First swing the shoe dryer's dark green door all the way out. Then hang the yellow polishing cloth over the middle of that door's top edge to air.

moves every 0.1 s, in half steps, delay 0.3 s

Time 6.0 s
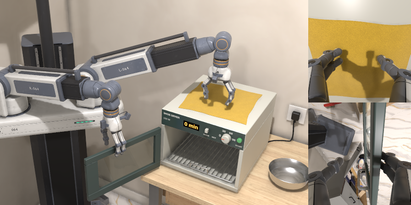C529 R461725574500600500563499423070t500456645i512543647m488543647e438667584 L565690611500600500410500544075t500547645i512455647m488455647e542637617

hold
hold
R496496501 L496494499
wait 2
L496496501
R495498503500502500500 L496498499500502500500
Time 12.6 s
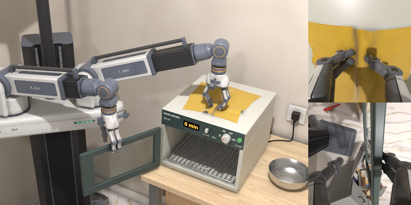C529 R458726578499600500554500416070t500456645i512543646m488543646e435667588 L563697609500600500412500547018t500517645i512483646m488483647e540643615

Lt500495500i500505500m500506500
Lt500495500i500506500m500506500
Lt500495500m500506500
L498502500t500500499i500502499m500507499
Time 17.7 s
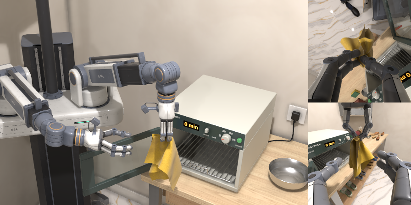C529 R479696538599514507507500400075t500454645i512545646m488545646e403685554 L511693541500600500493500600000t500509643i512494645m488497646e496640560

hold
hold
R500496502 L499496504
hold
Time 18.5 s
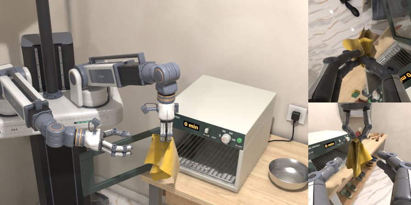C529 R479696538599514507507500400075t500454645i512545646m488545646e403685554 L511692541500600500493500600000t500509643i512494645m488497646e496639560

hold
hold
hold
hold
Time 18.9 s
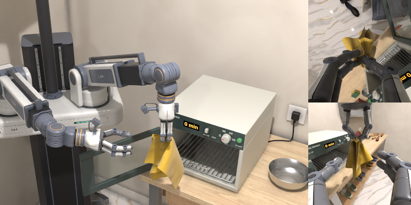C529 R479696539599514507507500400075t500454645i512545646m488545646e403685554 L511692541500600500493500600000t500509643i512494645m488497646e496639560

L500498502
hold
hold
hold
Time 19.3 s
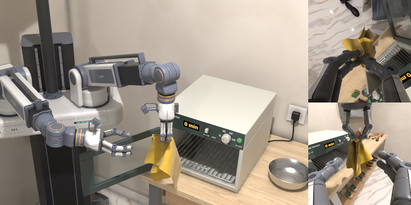C529 R479696539599514507507500400075t500454645i512545646m488545646e403685554 L511692541500600500493500600000t500509643i512494645m488497646e497640560

hold
hold
hold
hold
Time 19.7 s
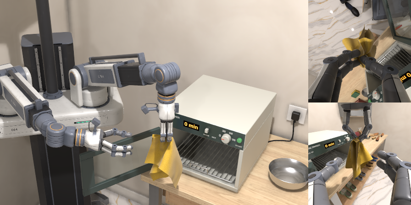C529 R479696539599514507507500400075t500454645i512545646m488545646e403685554 L511692541500600500493500600000t500509643i512494645m488497646e497640560

hold
hold
hold
hold
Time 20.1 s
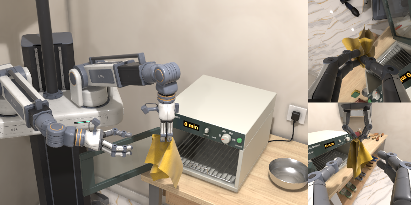C529 R479696539599514507507500400075t500454645i512545646m488545646e403685554 L511692541500600500493500600000t500509643i512494645m488497646e497640560

hold
hold
hold
hold
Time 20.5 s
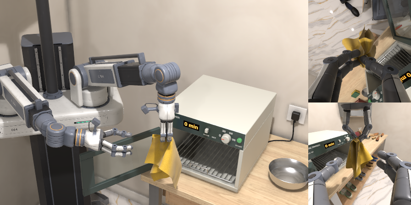C529 R479696539599514507507500400075t500454645i512545646m488545646e403685554 L511692541500600500493500600000t500509643i512494645m488497646e497640560

hold
hold
hold
hold
hold
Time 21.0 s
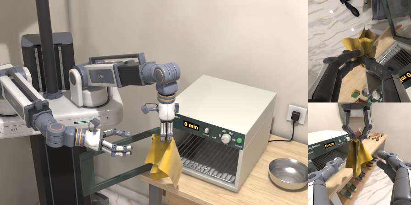C529 R479696539599514507507500400075t500454645i512545646m488545646e403685554 L511692541500600500493500600000t500509643i512494645m488497646e497640560

hold
R500496502t500501500i500499500m500499500
R507498504t500505500i500495500m500495500
R519500506
R538500513t500505500i500495500m500495500
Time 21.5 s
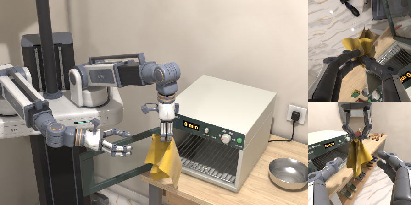C529 R479696539599514507507500400075t500454645i512545646m488545646e403685554 L511692541500600500493500600000t500509643i512494645m488497646e497640560

R554502516t500505500i500495500m500495500
R560502515502500498500t500505500i500495500m500495500
R559504513t500505500i500495500m500495500
R549504509t500505500i500495500m500495500
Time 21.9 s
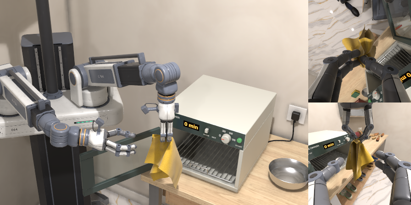C529 R485696540599514507507500400065t500458645i512541646m488540646e410685555 L511692541500600500493500600000t500509643i512494645m488497646e497640560

R538502506t500505500i500495500m500495500
R523500505t500505500i500495500m500495500
R514500503t500505500i500495500m500495500
R506498501t500505500i500495500m500495500
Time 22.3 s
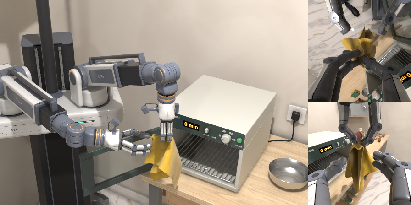C529 R497697542599514508508501400054t500464645i512535646m488535646e420687555 L511692541500600500493500600000t500509643i512494645m488497646e497640560

Rt500505500i500495500m500495500
Rt500505500i500495500m500495500
Rt500505500i500495500m500495500
Rt500505500i500495500m500495500
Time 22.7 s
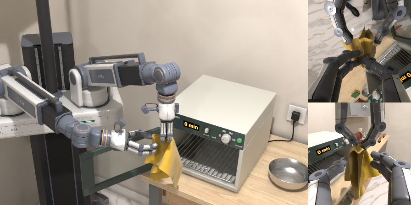C529 R500698542599514507507501400043t500470646i512530646m488529647e422687555 L511692541500600500493500600000t500509643i512494645m488497646e497640560

Rt500505500i500495500m500495500
Rt500505500i500495500m500495500
Rt500505500i500495500m500495500
Rt500505500i500495500m500495500
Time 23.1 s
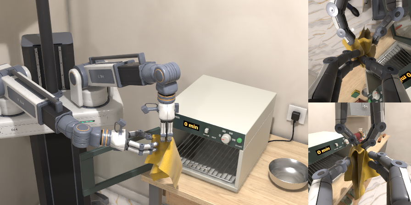C529 R500698542599514507507501400031t500476645i512524646m488524646e422687555 L511692541500600500493500600000t500509643i512494645m488497646e497640560

Rt500505500i500495500m500495500
Rt500505500i500495500m500495500
Rt500505500i500495500m500495500
Rt500505500i500495500m500495500
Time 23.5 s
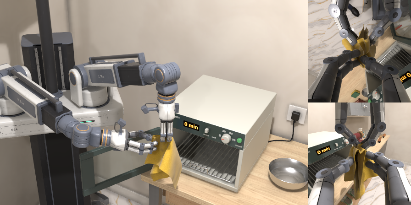C529 R500698542599514507507501400020t500482645i512518646m488518646e422687555 L511692541500600500493500600000t500509643i512494645m488497646e497640560

Rt500505500i500495500m500495500
Rt500505500i500495500m500495500
Rt500505500i500495500m500495500
Rt500505500i500495500m500495500
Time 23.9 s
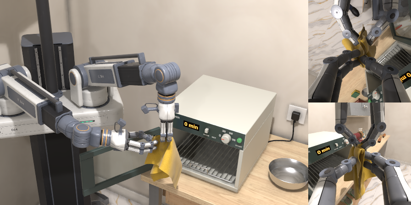C529 R500698542599514507507501400008t500488645i512513647m488513647e422687555 L511692541500600500493500600000t500509643i512494645m488497646e497640560

Rt500505500i500495500m500495500
Rt500507499i500494499m500494499
Rt500502499i500493499m500493499
Ri500492499m500492499
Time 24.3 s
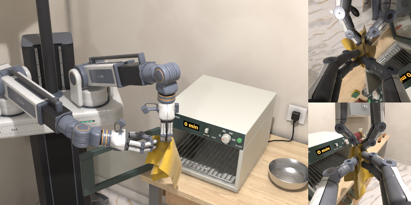C529 R500698542599514507507501400001t500491646i512509647m488509647e422687555 L511692541500600500493500600000t500509643i512494645m488497646e497640560

Rm500497498
Rt500516493i500490495m500490495
Rt500527486i500483490m500483490
Rt500534480i500477486m500476487
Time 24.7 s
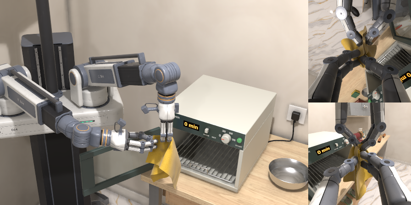C529 R500698542599514507507501400000t500489647i512506648m488506648e422687555 L511692541500600500493500600000t500509643i512494645m488497646e497640560

hold
Ri500478487m500475487
hold
Rt500528482
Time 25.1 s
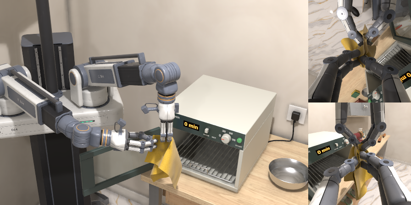C529 R500698542599514507507501400000t500494646i512505647m488506647e422687555 L511692541500600500493500600000t500509643i512494645m488497646e497640560

hold
Ri500479488
hold
hold
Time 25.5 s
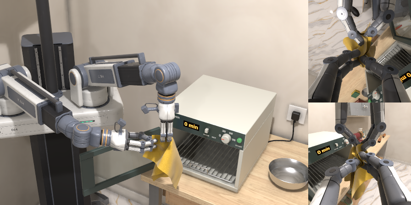C529 R500698542599514507507501400000t500495646i512504646m488505647e422687555 L511692541500600500493500600000t500509643i512494645m488497646e497640560

hold
hold
hold
hold
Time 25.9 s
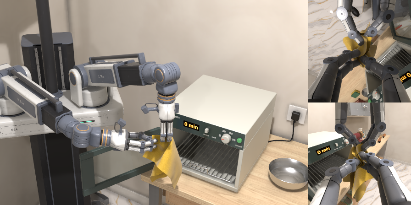C529 R500698542599514507507501400000t500495646i512504646m488505647e422687555 L511692541500600500493500600000t500509643i512494645m488497646e497640560

hold
hold
hold
hold
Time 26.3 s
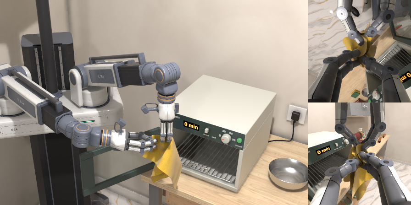C529 R500698542599514507507501400000t500495646i512504646m488505647e422687555 L511692541500600500493500600000t500509643i512494645m488497646e497640560

hold
hold
hold
hold
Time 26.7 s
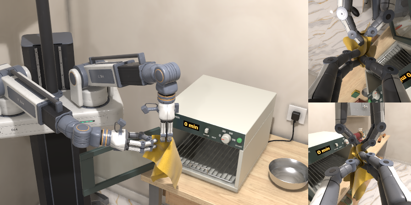C529 R500698542599514507507501400000t500495646i512504646m488505647e422687555 L511692541500600500493500600000t500509643i512494645m488497646e497640560

Lt500478488i500515493m500519490
Lt500498501i500495503m500498501
Lt500540509i500458508m500460507
Lt500560504i500445505m500436503
Lt500559500i500443499m500436498
Lt500535494i500462494m500459493
Lt500518494
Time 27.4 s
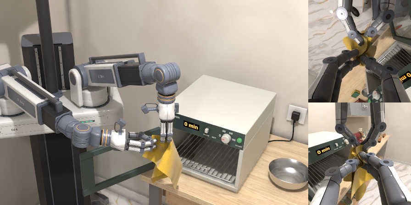C529 R500698542599514507507501400000t500495646i512504646m488505647e422687555 L511692541500600500493500600031t500525651i512475652m488480652e497640560

Li500492497
hold
Lt500501499
Lt500499500
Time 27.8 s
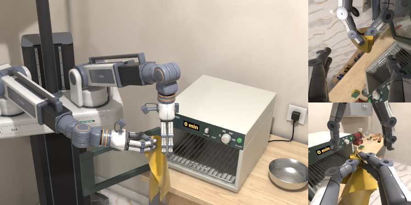C529 R500698542599514507507501400000t500495646i512504646m488505647e422687555 L511692541500600500493500600127t500573646i512427648m488428647e497640560

hold
L498496502
L500490502
L503480503
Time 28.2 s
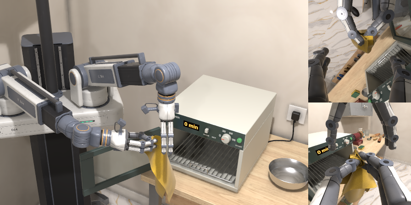C529 R500698542599514507507501400000t500495646i512504646m488505647e422687555 L511692541500600500493500600127t500575645i512426647m488426647e497640560

L511464505500498500500
R497496503 L521456515500496500500
R495494505499504504500 L540462540500490500500
R492492510500508508500 L557476568500482500500
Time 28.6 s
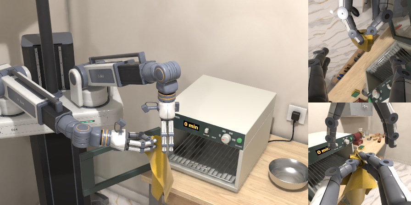C529 R500698542599514507507501400000t500495646i512504646m488505647e422687555 L512690541500600500493500600127t500575645i512426647m488426647e498636560

R485486519503512515500 L564488582500478500500
R478482524506516520500 L565492586500476498500
R474476527505520524500 L565494588500476498500
R474476527505522524500 L566494588500476498500
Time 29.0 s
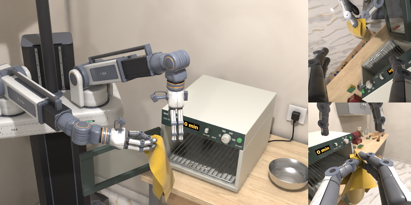C529 R499697544598518504504501400000t500495646i512504646m488505647e420683559 L522683551499600500483500599127t500575645i512426647m488426647e508632570

R479480522505520522500 L567494586500476498500
R484484517504516517500 L565494584500476500500
R486486515504512517500 L565494584502476500500
R487486513504512517500 L565494586502478498500
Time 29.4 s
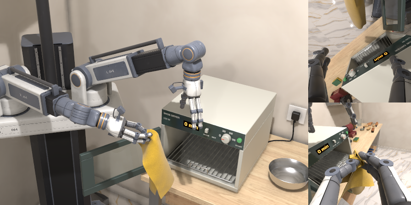C529 R494693549593534491488505401000t500495646i512504646m488505647e417673571 L537683569500600499466501594127t500575645i512426647m488426647e520631585

R487486513504512517500 L565494586500478498500
R484486515505512515500 L565494586500476498500
R486486515505512515500 L565494586500476498500
R484486515504512517500 L563494586500476498500
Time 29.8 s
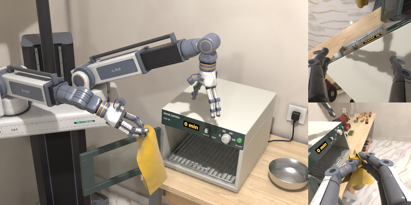C529 R492691551587547483478506403000t500495646i512504646m488505647e418665576 L552682587500600499450500587127t500575645i512426647m488426647e532630600

R481484522503516521500 L560494579500478498500
R476480527503522521500 L552494569502482500500
R473480531503524521500 L536494549502486500500
R472482533505524522500 L520496529500492498500
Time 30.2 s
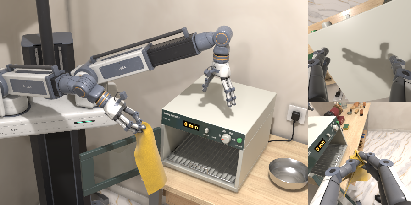C529 R488689555578558478468506405000t500495646i512504646m488505647e420658582 L567681605501600499436501576127t500575645i512426647m488426647e545629614

R472486533507524522500 L507496514
R472488535511524523500 L499496504
R471492537513524525500
R471496541515524526500m500478488
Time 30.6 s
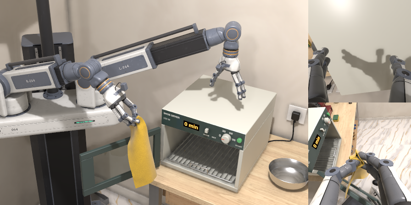C529 R483686561563570467452503412000t500495646i512504646m488505647e423650592 L575681614501600499429501571127t500575645i512426647m488426647e551629620

R468500544516524522500
R467506548516524520500
R464512551516524520500
R464518551517524518500
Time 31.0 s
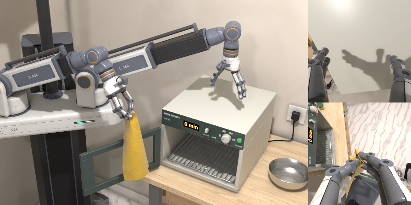C529 R477685570543583465436501423000t500495646i512504646m488505647e428643598 L575681614501600500429501571127t500575645i512426647m488426647e551629620

R464524551513522513500
R465528548510518508500
R468532544510514508500
R471534541512510509500
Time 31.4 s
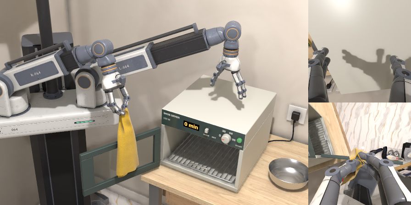C529 R469689580526591469423500436000t500495646i512504646m488505647e430643605 L575681614501600500429501571127t500575645i512426647m488426647e551629620

R473536537514506511500
R475538531516504512500
R480542524516502512500
R484540517516500510500
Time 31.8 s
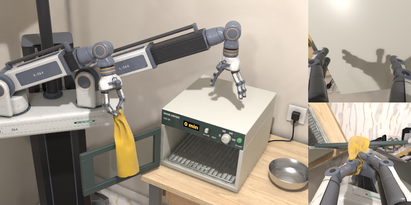C529 R463696590518595474418500443000t500495646i512504646m488505646e429648610 L575681614501600500429501571127t500575645i512426647m488426647e551629620

R489538512514500509500
R492532508511500506500
R495522505507500504500
R496510501
